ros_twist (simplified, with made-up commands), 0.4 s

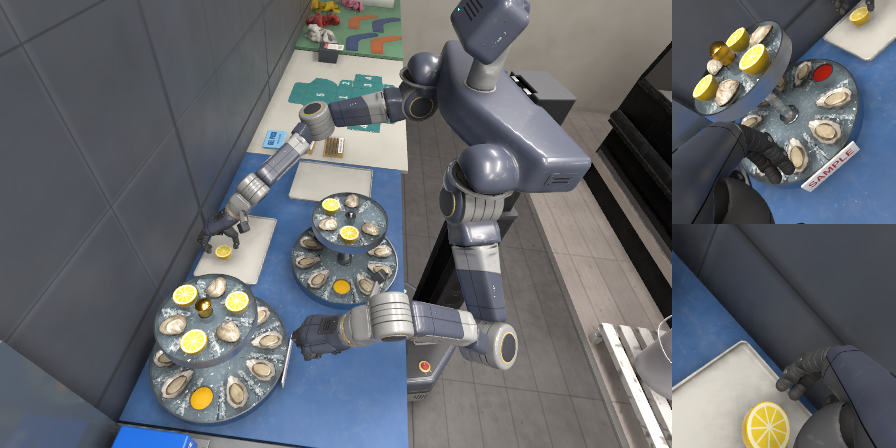R 659 -2 53, -1 0 -100, 100 6 -1, 62, tips 15 9 124, 24 85 125, 6 85 125, -10 41 66, -22 39 60. L 394 390 187, 0 0 -100, -94 34 0, 43, tips 15 -18 124, 24 -76 125, 6 -76 126, -10 -40 66, -21 -39 59. Base. Camera 442 713 910, -12 -67 -73, -99 10 6

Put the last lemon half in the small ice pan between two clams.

right_twist: {linear: {x: -0.001, y: 0.001, z: -0.042}, angular: {x: 0.00, y: 0.00, z: 0.00}}
right_gripper: {position: 0.052}
right_thumb: {thumb_x: 0.000, thumb_y: 0.013, thumb_z: 0.000}
right_index: {index_x: 0.000, index_y: -0.013, index_z: 0.000}
right_middle: {middle_x: 0.000, middle_y: -0.013, middle_z: 0.000}
right_ring: {ring_x: 0.000, ring_y: 0.000, ring_z: 0.000}
right_little: {little_x: 0.000, little_y: 0.000, little_z: 0.000}
left_twist: {linear: {x: 0.000, y: 0.000, z: 0.000}, angular: {x: 0.00, y: 0.00, z: 0.00}}
left_gripper: {position: 0.043}
left_thumb: {thumb_x: 0.000, thumb_y: 0.000, thumb_z: 0.000}
left_index: {index_x: 0.000, index_y: 0.000, index_z: 0.000}
left_middle: {middle_x: 0.000, middle_y: 0.000, middle_z: 0.000}
left_ring: {ring_x: 0.000, ring_y: 0.000, ring_z: 0.000}
left_little: {little_x: 0.000, little_y: 0.000, little_z: 0.000}
cmd_vel: {linear: {x: 0.000, y: 0.000}, angular: {z: 0.000}}
